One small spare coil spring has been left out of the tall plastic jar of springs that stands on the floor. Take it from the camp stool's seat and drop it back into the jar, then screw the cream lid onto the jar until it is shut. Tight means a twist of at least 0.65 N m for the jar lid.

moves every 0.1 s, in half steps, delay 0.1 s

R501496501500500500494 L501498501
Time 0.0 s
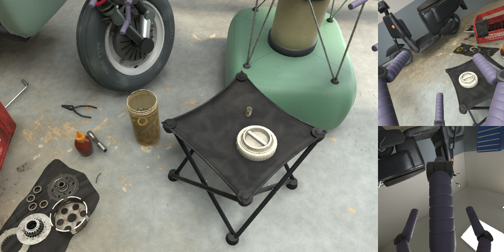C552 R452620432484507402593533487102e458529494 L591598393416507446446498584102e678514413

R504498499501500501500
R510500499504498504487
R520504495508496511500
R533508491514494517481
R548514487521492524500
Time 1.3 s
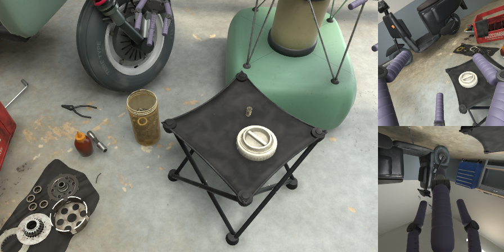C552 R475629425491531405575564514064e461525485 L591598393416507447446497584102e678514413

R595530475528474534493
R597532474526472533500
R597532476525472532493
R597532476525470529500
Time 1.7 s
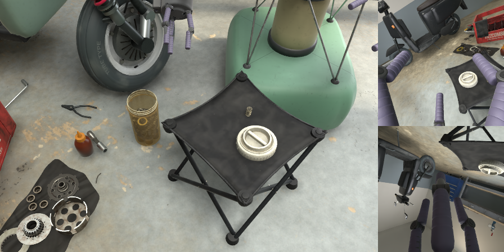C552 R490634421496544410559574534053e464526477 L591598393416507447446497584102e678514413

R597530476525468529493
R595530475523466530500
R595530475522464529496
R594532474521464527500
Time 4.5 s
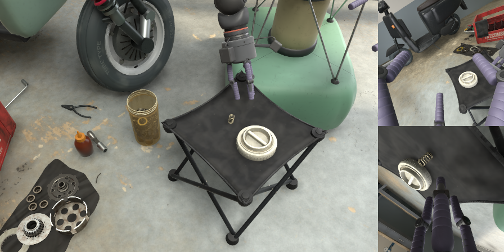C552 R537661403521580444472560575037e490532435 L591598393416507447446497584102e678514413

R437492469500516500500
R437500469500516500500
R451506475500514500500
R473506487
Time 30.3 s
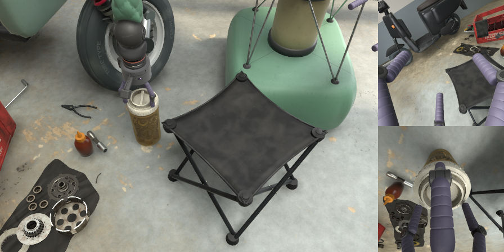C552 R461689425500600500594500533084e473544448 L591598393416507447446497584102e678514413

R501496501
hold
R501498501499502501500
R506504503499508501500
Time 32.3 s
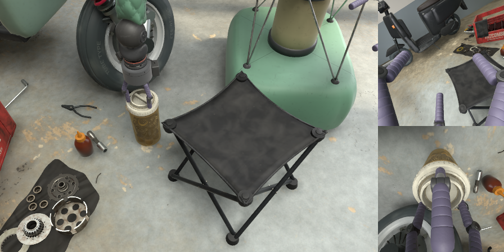C552 R462690425499600500458500409069e481548452 L591598394416507447446497584102e678515413

R518538510500586500500
R518540510499566499500
R518540510499556499500
R518540510499554499500
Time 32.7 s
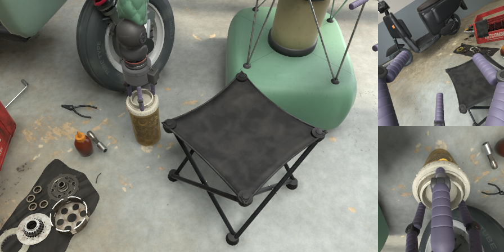C552 R462690425499600500419499441069e484549453 L591598394416507447446497584102e677515413

R520540512500552500500e534546512
R520540512500540500500e534546512
hold
hold
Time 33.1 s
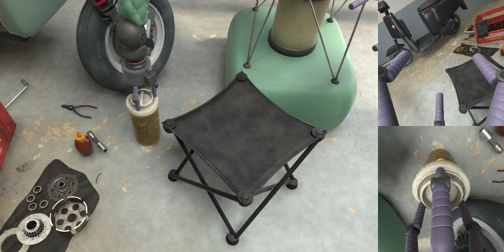C552 R462690425499600500406499467069e486550454 L591598394416507447446497584102e677515413

hold
hold
R513526507
R507512504
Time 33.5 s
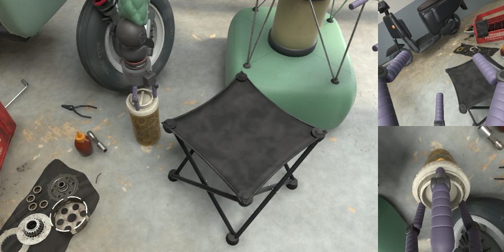C552 R462690425499600500405499470069e487551454 L591598394416507447446497584102e677515413

R504502501
R500496500500504500525
R500494500
R500494500500502500500
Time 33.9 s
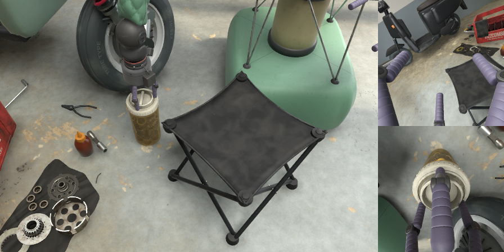C552 R462690425500600500404500471069e486550454 L591598393416507447446497584102e678514413

L501496501
hold
hold
R500496500500500500503
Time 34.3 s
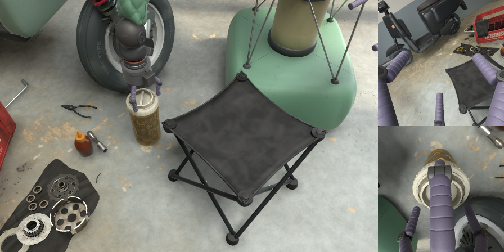C552 R462689425500600500404500472094e486549454 L591598393416507447446497584102e678514413

R500488500
R500478500
R500456500
R500434500500500500504
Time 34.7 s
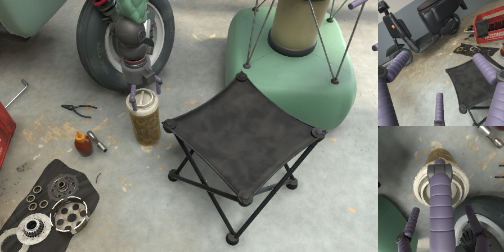C552 R462688425500600500404500472097e486548454 L591598393416507447446497584102e678514413

R500410500
R501394501
R501394501
R501404501
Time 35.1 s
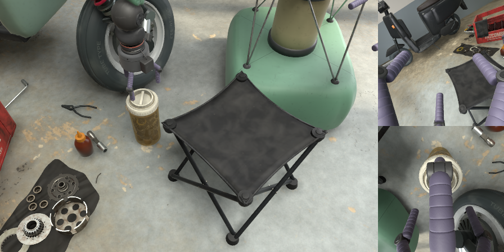C552 R462674425500600500404500472101e484536454 L591598393416507447446498584102e678514413

R501428501
R501450501
R501472501
hold
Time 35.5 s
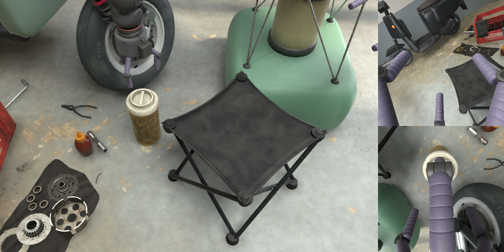C552 R462663425500600500404500472101e483523455 L591598393416507447446497584102e678514413

hold
hold
hold
hold
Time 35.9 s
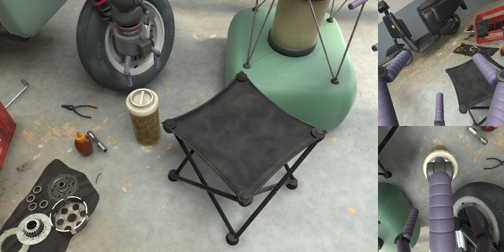C552 R462662425500600500404500472101e482521455 L591598393416507447446497584102e678514413

hold
hold
hold
hold
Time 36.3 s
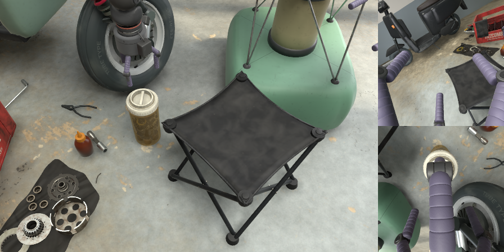C552 R462662425500600500404500472101e482521455 L591598393416507447446497584102e678514413

done
